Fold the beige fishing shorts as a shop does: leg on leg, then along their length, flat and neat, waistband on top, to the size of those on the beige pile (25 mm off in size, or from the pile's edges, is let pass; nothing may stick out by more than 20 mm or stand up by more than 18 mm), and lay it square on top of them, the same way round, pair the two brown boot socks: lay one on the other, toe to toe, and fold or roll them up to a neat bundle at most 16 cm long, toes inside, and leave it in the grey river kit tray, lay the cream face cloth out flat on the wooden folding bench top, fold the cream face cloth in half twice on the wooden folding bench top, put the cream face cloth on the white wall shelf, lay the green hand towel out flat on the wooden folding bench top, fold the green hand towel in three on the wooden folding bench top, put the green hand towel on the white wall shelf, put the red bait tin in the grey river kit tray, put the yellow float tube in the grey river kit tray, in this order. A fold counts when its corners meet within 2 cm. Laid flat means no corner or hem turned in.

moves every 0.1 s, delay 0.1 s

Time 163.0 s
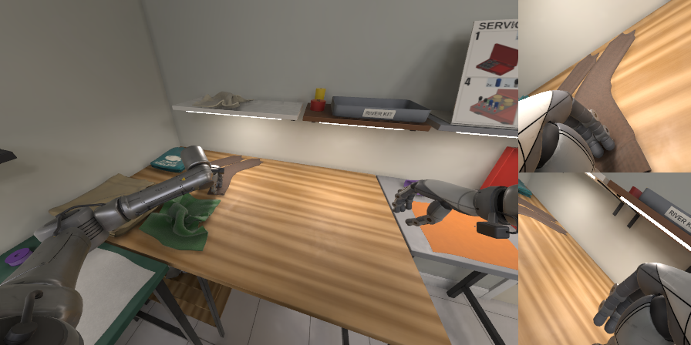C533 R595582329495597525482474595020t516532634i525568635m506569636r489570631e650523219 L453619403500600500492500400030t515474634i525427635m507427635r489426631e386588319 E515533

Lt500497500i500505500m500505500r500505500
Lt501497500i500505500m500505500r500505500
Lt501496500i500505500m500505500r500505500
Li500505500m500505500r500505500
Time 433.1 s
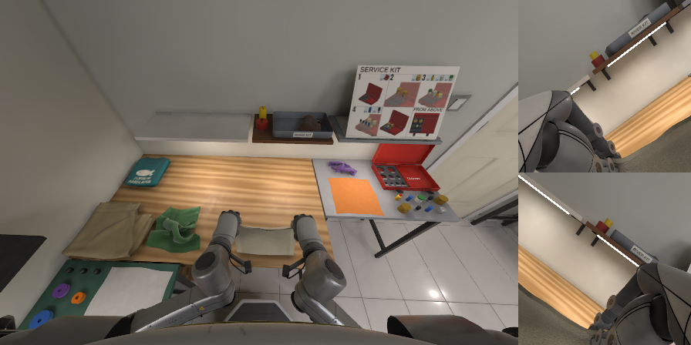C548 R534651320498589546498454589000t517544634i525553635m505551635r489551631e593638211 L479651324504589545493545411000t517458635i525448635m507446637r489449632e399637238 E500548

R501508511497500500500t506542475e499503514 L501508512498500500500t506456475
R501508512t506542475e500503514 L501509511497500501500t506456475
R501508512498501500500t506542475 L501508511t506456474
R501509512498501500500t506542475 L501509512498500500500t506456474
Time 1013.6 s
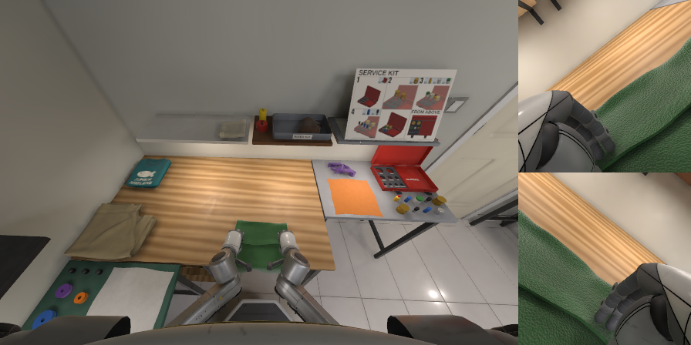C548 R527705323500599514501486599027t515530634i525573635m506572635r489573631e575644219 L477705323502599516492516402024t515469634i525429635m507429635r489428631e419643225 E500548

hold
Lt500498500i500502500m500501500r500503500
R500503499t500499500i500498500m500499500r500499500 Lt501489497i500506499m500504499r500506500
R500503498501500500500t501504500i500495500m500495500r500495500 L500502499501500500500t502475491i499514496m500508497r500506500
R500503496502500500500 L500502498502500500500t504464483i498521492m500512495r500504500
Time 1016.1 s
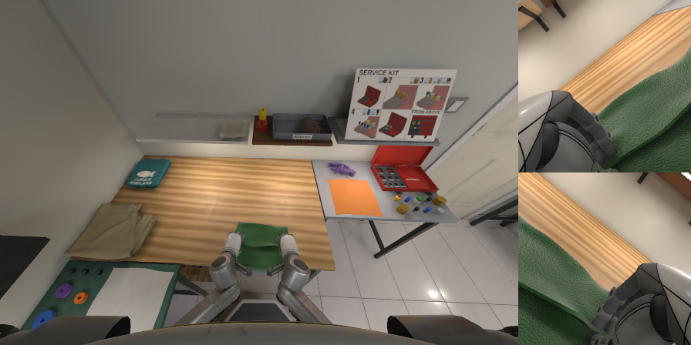C548 R527705321500598521501479598003t517542633i525561635m506562635r489558632e575643215 L477705322502598521492521403015t516465634i525434636m507434636r489434631e419643221 E500548

R500503502501500500500t499493501i500505500m501505500r500508500 L499504499t498513501m500495500
R501503504t498488501i500510500m500510500r500512500 L499504500t498514501
R501502506499500500500t498488501i500511501m500511501r500509499 L499504501
R501502507497500500500t498488501i500509501m500509501r500509500 L499503503498500500500t498514502
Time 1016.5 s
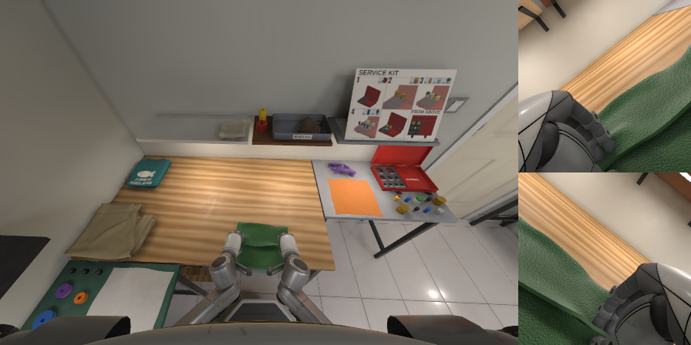C548 R527705322500598522501478598011t517539633i525565635m507566635r489564632e574643216 L477705323502598521492521403021t516467633i525430635m507430635r489429631e419643222 E500548

R501502507497500500500t498489501i500504500m500506500 L499503503
R501503506498500500500t498490501i500501500r500504500 L499504503498500501500t498513502
R501503507498500499500t498491501i500499500m500501500 L499504503498500501500t499504501i500502500m500501500r500502500
R501503507497500499500t499500501r500498500 L499504504498500501500t500493499i500505499m500502500r500505500
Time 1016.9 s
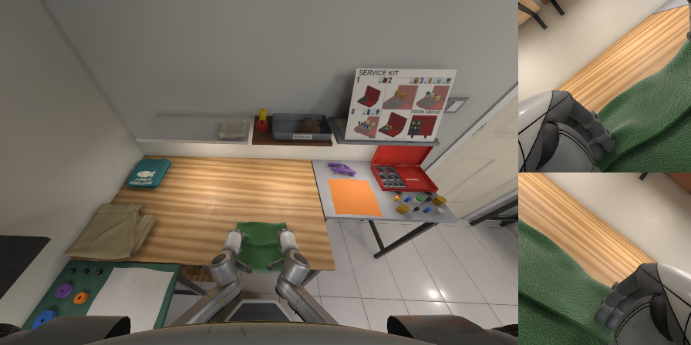C548 R527705324499598518501482598029t515529633i525573635m507575635r489573632e575644219 L477705324502598519492519402025t515471634i525430635m507430635r489429631e419643224 E500548

R501503507497500500500t501513498i499494498m500496499r500496500 L499504504498500500500t501485497i499508498m500504499r500506500
R502504505t503527493i499488496m500493498 L499504504t501484496i499508498m500504499r500505500
R501503503t503531489i498485495m500492497 Lt500492498i500504499r500504500
R500499500t501517494i499491498m500495499r500498500 L499499499t499500500i500501500
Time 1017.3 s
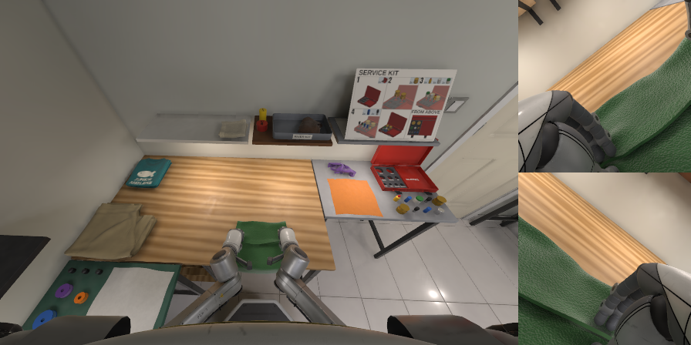C548 R527706327500599514501486599008t518544630i524565633m507570634r489569631e575644222 L477706325502599516492516402008t517460632i524437634m507434634r489435631e419644226 E500548

R500494498t499503500i500496500m500498501r500498500 L499496498t499503501i500499500r500502500
R500492498t498499501i500498500m500500501r500497500 L499493498t499504502i500499501m500500501
R500492498t498497502i500499501m500500501r500496500 L500492498
R500492499t498496502 L501491498t499502501r500501500
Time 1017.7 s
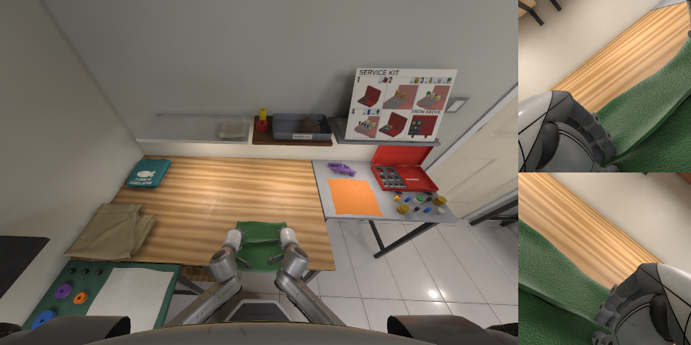C548 R527704326500599514501486599006t518545631i524565634m507568634r489567631e575644222 L476704325502599516492516402011t517463633i524436634m507434634r489438631e419643225 E500548

R500492498t499496502i500500501r500497500 L501492498t500502501i500498501m500499501r500499500
R500493499t499497501m500499500r500498500 L500494499t499505500i500494500m500495500r500491500
Rr500498500 Lt499505500
hold
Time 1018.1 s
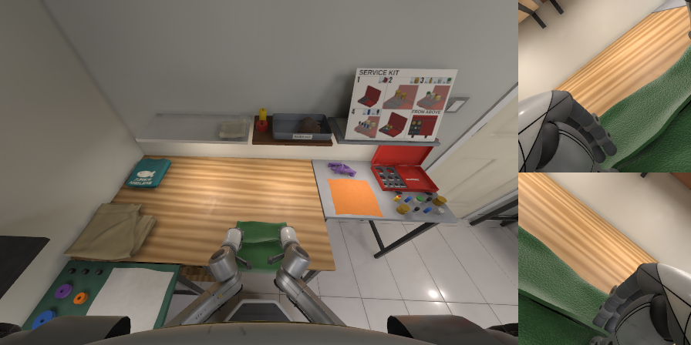C548 R527701326500599514501486599011t517540633i524565635m507568635r489563631e576644221 L477701324502599516492516402017t516466634i524433636m507433635r489436631e418643224 E500548

R500500499t499498501
Rt499494501i501503500m500501501r500507500
Rt498491501i501507500m500505501r500511500
Rt499492500
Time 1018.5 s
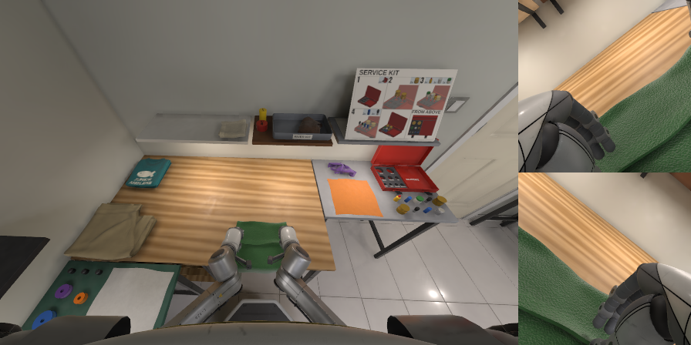C548 R527701326500599514501486599014t516537634i524566635m507568635r489564631e576644221 L477701324502599516492516402024t515469634i524430635m507429635r489429631e418643225 E500548

Rm500504500
R500499498501500500500t500499500i500501500m500501500r500501500 L500498498t499504500i500496500m500496500r500496500
R499497494503500500500t499497500i500503500m500503500r500503500 L500496495502500500500t499507500i500492500m500493500r500492500
R499494490506500500500t499494500i500506500m500506500r500506500 L500495492505500500500t498510500i500489500m500490500r500489500
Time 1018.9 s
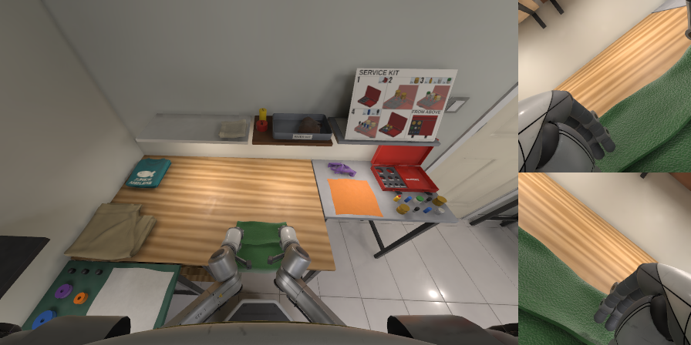C548 R527701326500599515501485599027t515529634i525572635m507572635r489573631e576644221 L477701324502599516492516402025t515470634i524429635m507428635r489428631e418643224 E500548

R499492486508499500500t499491500i500509500m500509500r500509500e502496480 L499493489508500499500t498511500i500489500m500489500r500489500
R499492483509499500500t498489500i500511500m500511500r500510500e503495477 L499492486510501499500t498511500i500489500m500489500r500489500
R499493483510499500500t498489500i500511500m500511500r500511500 L499492486510501499500t498511500i500489500m500489500r500489500
R499494483510499500500t498489500i500511500m500511500r500511500 L499493486510500499500t499508500e499495478
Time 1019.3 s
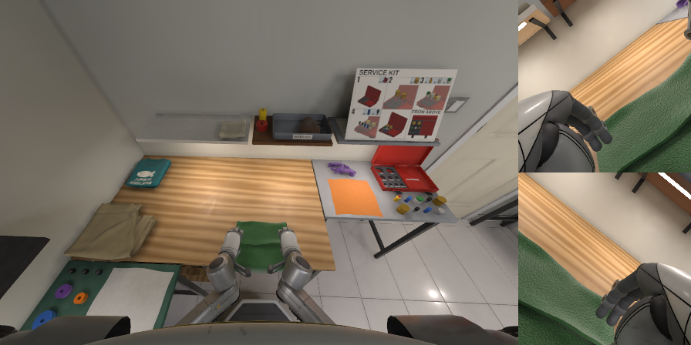C548 R527697320500596527500473596049t513518634i525583635m507584635r489584631e576642210 L476698320503596528491528404055t513485634i525413635m507413635r489413631e418642214 E500548

R499495483510499501500 L499495486509500499500e500494478
R499496483510499501500 L499496486509501499500
R499497483510498500500 L499496486510501499500
R499497483510498500500 L498497486510501499500
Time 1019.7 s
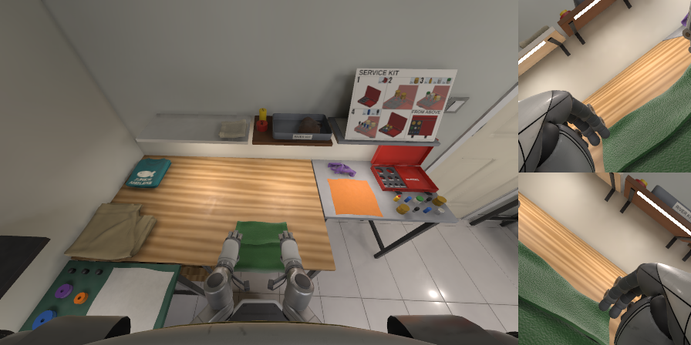C548 R526695315499592538499462592066t512510634i525592635m507592635r489593631e575640202 L476695316504592539491539408066t512491634i525408635m507408635r489407631e418640207 E500548

R499499483509499501500 L499499485509501499500
R499500484509499501500 L499501485509501499500e488494492
R499501484510499500500 L499501485509501499500e484495498
R499502483510499500500 L499502484509501499500e480495503
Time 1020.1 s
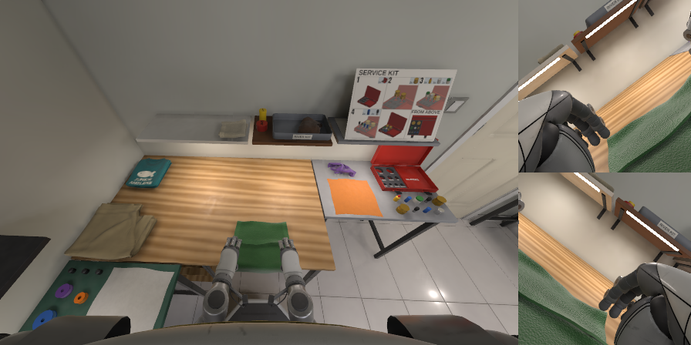C548 R525694309499586551497449586067t512509634i525592635m507593635r489593631e579637198 L476694310505586551491551415067t512491634i525408635m507408635r489407631e416637202 E500548

R500502482510499501500 L499502484510501498500e481496506
R499503481509499501500 L498503483510500498500e484496506
R499503481509500501500 L498503483509500499500
R499503482510500501500 L499503483509500499500
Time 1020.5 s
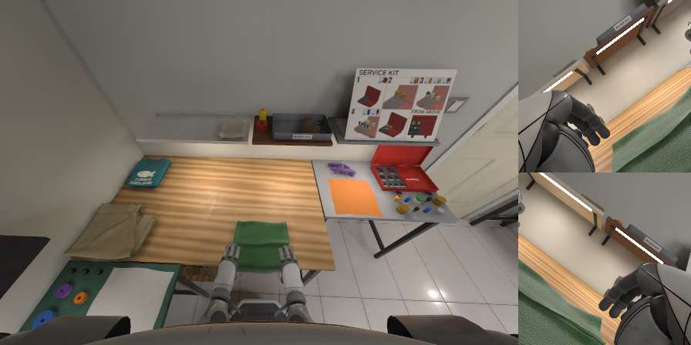C548 R525694301498578563497437578067t512509634i525592635m507593635r489593631e587635199 L475695303507577563491563423067t512491634i525408635m507408635r489407631e408635203 E500548

R499504483510500500500 L499504483510501499500
R499505484509499500500 L499505484510501499500
R499505486509499501500 L499505486509500499500
R500506489509500500500 L499506489509500499500
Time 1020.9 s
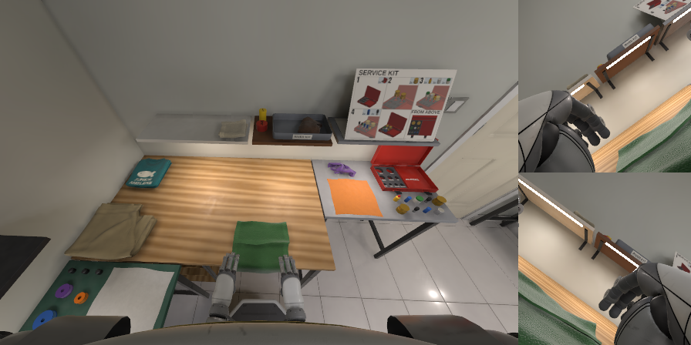C548 R524696294497567574497426567067t512509634i525592635m507593635r489593631e589635201 L475696297509567574492574433067t512491634i525408635m507408635r489407631e405635206 E500548

R499507491509501500500 L499507491508500499500
R499510492508501500500 L499510493508499499500
R499512493507500500500 L500512493508499499500
R500514494508500500500 L500514493508499500500
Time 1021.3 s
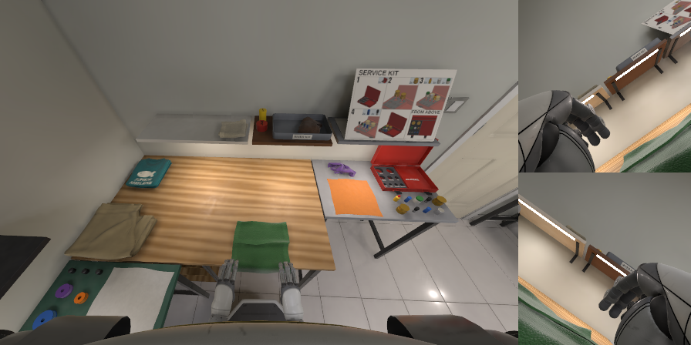C548 R524698290497557582498418557067t512509634i525592635m507593635r489593631e587637204 L474699293509557582494582443067t512491634i525408635m507408635r489407631e408637209 E500548

R501516495508501500500 L500516494507499500500
R500518495507501501500 L500518495507499499500
R500520497507501500500 L499519496507500499500
R500518498506501500500 L500518498507500500500
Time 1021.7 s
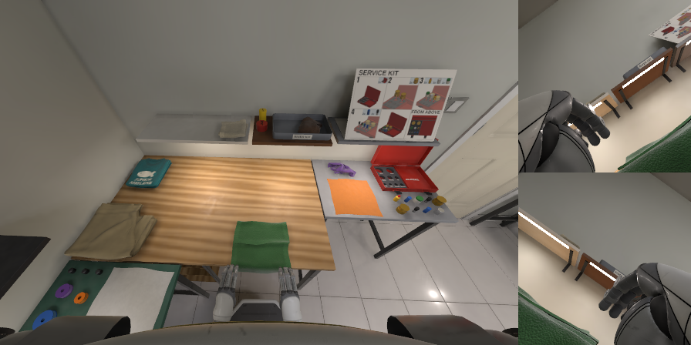C548 R524705288497546589499411546067t512509634i525592635m507593635r489593631e580641210 L474705290509546588495589454067t512491634i525408635m507408635r489407631e415641213 E500548

R500514499505501500500 L500515499505499500500
R500509500 L500510500503499500500
R500504500501500500500
R500501500500500500500
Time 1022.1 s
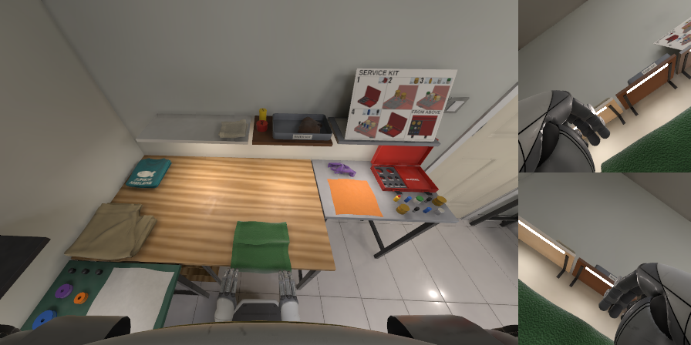C548 R524710287498539592499408539067t512509634i525592635m507593635r489593631e571644217 L474711289509539592496592462067t512491634i525408635m507408635r489407631e424644220 E500548

hold
hold
R500501502t499496500i500504500m500504500r500504500 L500501503499500500500t500503500i500497500m500497500r500497500
R501502505t499493499i500507500m500507500r500507500 L501503506t499506500i500494500m500493500r500494500
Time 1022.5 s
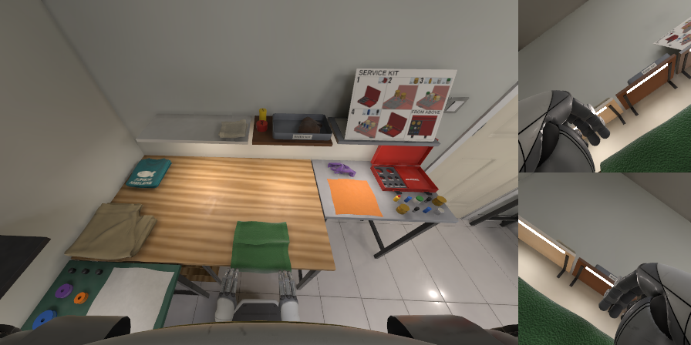C548 R524711288498539592499408539067t512509634i525592635m507593635r489593631e571644217 L474711290509539592496592461067t512491634i525408635m507408635r489407631e425644220 E500548

R501503507499500500500t499493499i500507500m500507500r500507500 L501504507t499507500i500492500m500492500r500492500
R500503508 L501504507r500495500
R500503507r500502500 L501504507499500500500
R501503507 L501504507
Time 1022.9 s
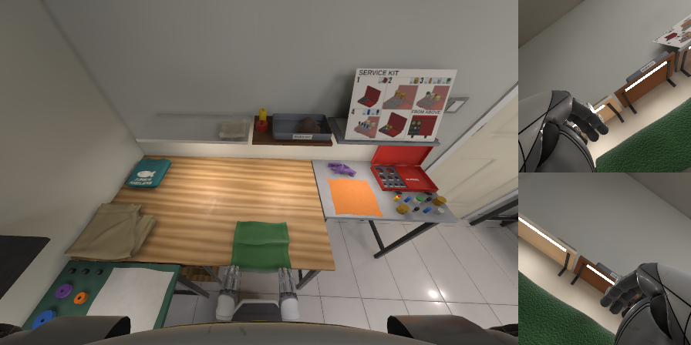C548 R524712290498540592499408540081t511502633i525600635m507600635r489600631e570645219 L474713292509539591496592461081t511497634i525400635m507400635r488399632e426645222 E500548

R501503507499500500500 L500504507499500500500t500501500
R500502507 L501504507
R501501508 L501502508e501501510
R501501509 L501501510
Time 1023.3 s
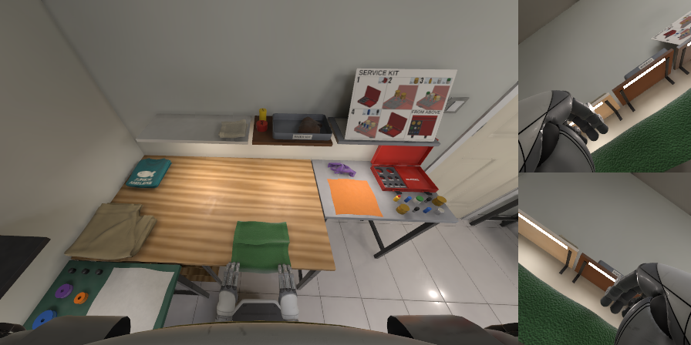C548 R524713293498540591499409540082t511502633i525600635m507600635r489601631e569645222 L475714295509540591496592460083t510499634i525399635m507399635r488399632e428645225 E500548

R501500510 L501500511
R501500511 L501500510
R501500511 L501500510
R501500510 L501500510
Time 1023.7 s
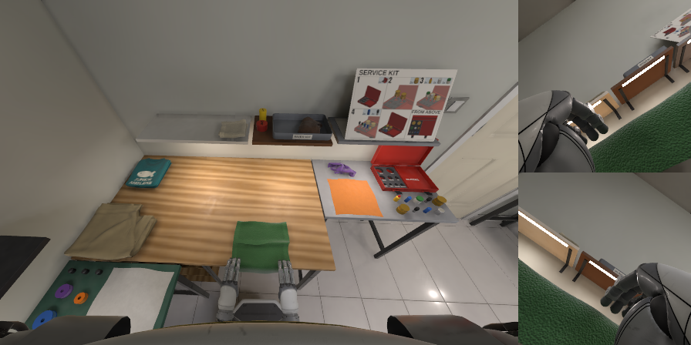C548 R525713298498541591499409541082t511502633i525600635m507600635r489601631e569645224 L475715300509540591496591460083t510499634i525399635m507399635r488399632e428645229 E500548

R501500510 L501499510
R501499509 L501499509
R500496505 L500497505
R500494500 L500494501
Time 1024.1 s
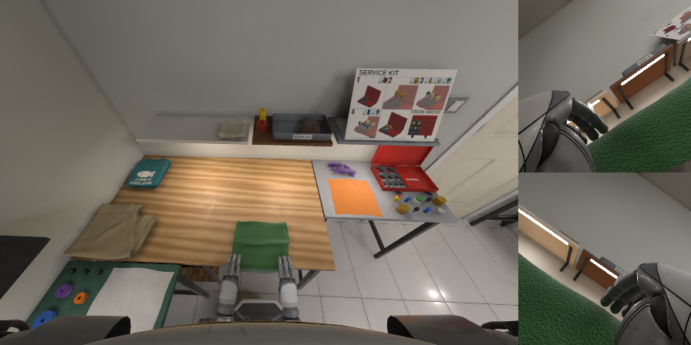C548 R525714302497541591499409541082t511502633i525600635m507600635r489601631e569646227 L475715304509541591496591460083t510499634i525399635m507399635r488399632e429646232 E500548

R500493497 L500492497
R500492497 L500492496
R500493496 L499494496
R500495495 L499495496
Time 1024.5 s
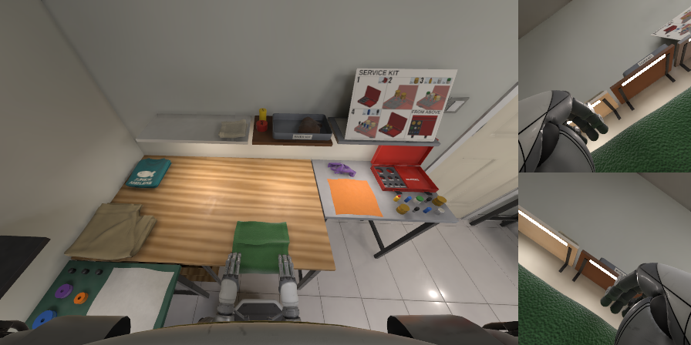C548 R525711302498541591499409541082t511502633i525600635m507600635r489601631e572645225 L475712304509541591496591459083t510499634i525399635m507399635r488399632e425645230 E500548

R500496494 L499495495
R499495495 L500495495
R499495495 L500495495
R500494496 L500494496
